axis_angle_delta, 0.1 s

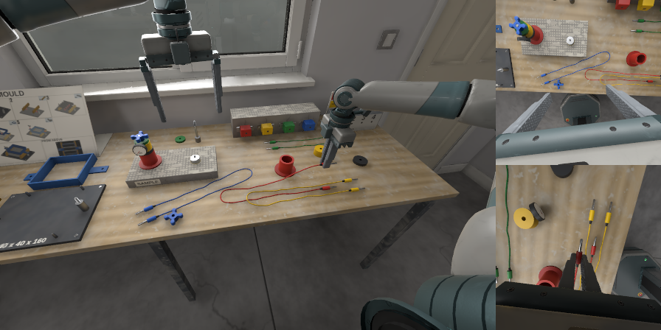R 554 -484 95, 0 0 -100, -98 19 0, 12. L 620 -56 346, 0 0 -100, 0 -100 0, 128. Base. Camera 133 -31 592, 69 -25 -68, -34 -94 0

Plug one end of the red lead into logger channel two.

right position: 0.0 -0.1 1.2; rotation: -0.62 0.77 0.15 0.1; gripper: 0.0
left position: 0.1 0.0 -0.1
base: 0.0 0.0 0.0
